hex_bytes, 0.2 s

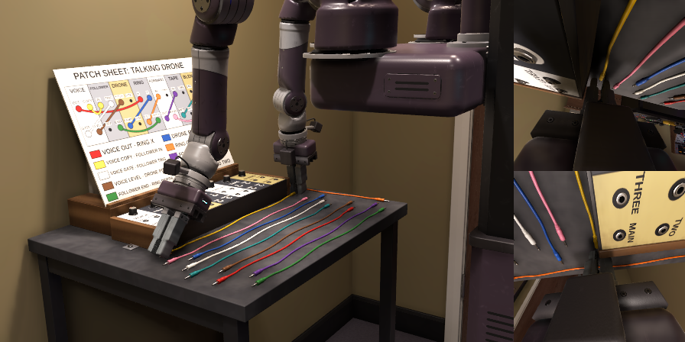R 92 395 1435, 9 98 15, -84 -1 55, 9. L -188 391 1023, -40 78 -47, 83 8 -56, 10. Base. Camera 409, -1 24 97, 100 3 0

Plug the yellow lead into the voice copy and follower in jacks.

8017FF807800800800FFD80C804801800800800FFF800800800
